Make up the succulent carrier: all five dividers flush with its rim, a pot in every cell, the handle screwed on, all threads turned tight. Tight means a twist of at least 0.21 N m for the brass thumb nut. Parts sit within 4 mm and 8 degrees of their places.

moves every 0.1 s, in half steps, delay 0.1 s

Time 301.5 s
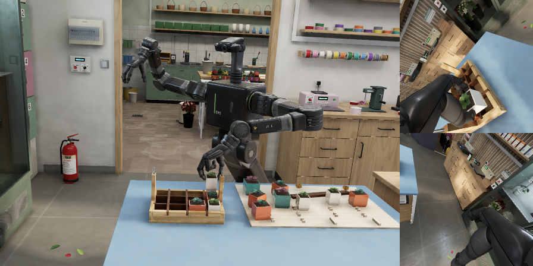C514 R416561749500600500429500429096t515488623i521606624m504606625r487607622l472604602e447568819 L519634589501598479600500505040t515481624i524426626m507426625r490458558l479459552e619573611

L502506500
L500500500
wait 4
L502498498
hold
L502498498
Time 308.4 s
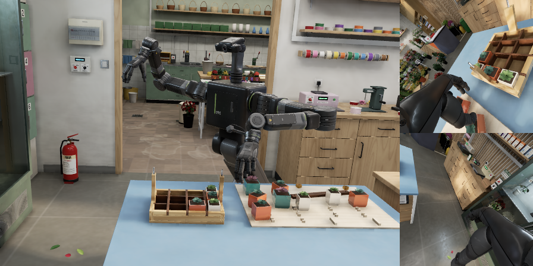C514 R417561750500600500429500429096t515488623i521606624m504606625r487607622l472604602e447568819 L551629581507600497539500592053t514487624i524420626m507419625r490460566l479461559e635574620

L524502467501460504500
L525502465501460504500
L529502461501460504500
L532504458499462504500
L539508451499462504500
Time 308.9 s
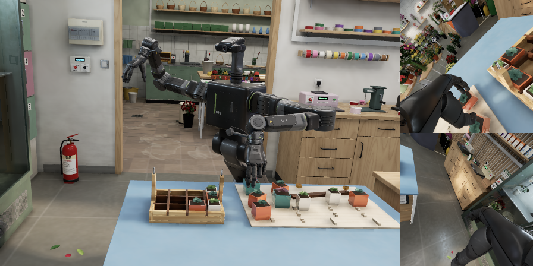C514 R417561750500600500429500429096t515488623i521606624m504606625r487607622l472604602e447568819 L557630573503600500505500600053t514487624i524420626m507419625r490460566l479461559e633574619

L541514447499464504500e497496496
L536524454500472502500
L527532465500482502500
L514532482
L505524493
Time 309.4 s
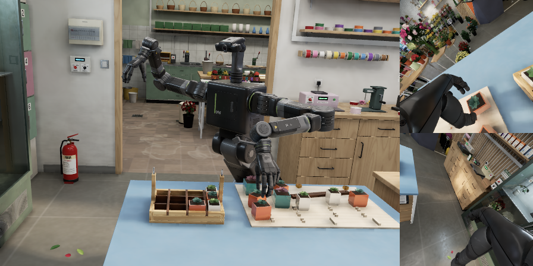C514 R417561750500600500429500429096t515488623i521606624m504606625r487607622l472604602e447568819 L566634562499600501478499597053t514487624i524420626m507419625r490460566l479461559e633574618

L498512500
hold
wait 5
L498498500
hold
hold
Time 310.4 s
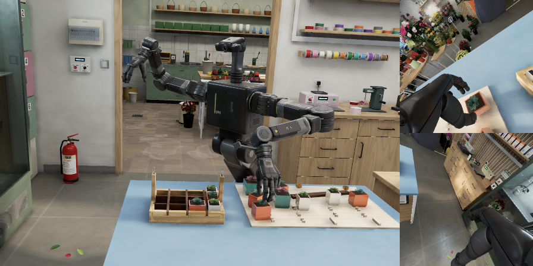C514 R417561750500600500429500429096t515488623i521606624m504606625r487607622l472604602e447568819 L567638561499600500477499597053t514487624i524420626m507419625r490460566l479461559e632575618

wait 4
L500514498
L500530498498500498500
L500540498
L498540498t501497500i500503500m500503500
L500530498t501495500i500505500m500505500
